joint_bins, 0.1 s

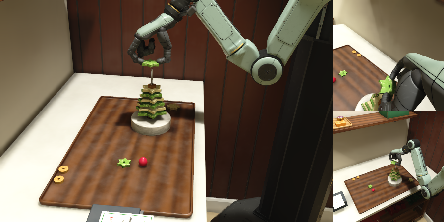R joints 56 13 124 17 -101 -4, 427 -361 240, 11 11 -99, 76 -64 1, 22, tips 23 28 129, 23 84 130, 8 53 77, -13 51 68. Torso joints 735. Base. Camera 1125 385 624, -64 -61 -47, -70 71 4

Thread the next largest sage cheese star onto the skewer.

130 128 128 129 128 126 15 128 128 128 128 128 128 128 128 128 128 128 128 128 128 128 128
